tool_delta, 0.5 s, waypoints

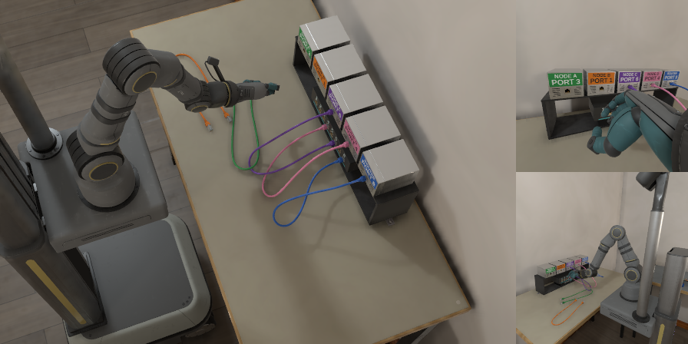R 49 1415 966, 37 66 66, 93 -22 -31, 11, tips 14 23 90, 14 56 91, 6 37 63. Base. Camera 2351, 2 89 45, 100 -2 0

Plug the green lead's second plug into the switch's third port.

R441434572546501491501t500500500i499500500m500500499
